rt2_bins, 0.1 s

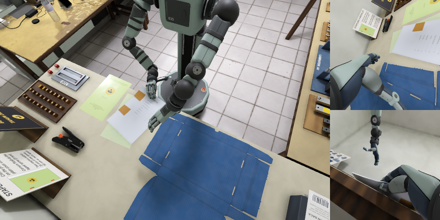R 505 45 819, 74 58 -34, 41 1 91, 0, tips 11 34 105, 16 45 106, 4 46 106, -10 45 101. L 658 210 956, -6 6 -100, -82 57 8, 81, tips 13 31 89, 18 -110 90, 3 -111 91, -11 -111 88. Base. Camera 907 397 1606, -39 -28 -87, -48 87 -6

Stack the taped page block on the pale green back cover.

0 128 128 129 128 128 128 255 128 128 128 128 128 128 128 128 128 128 129 128 128 128 128 128 128 128 0 128 128 128 128 128 128 128 128 128 128 128 128 128 128 128
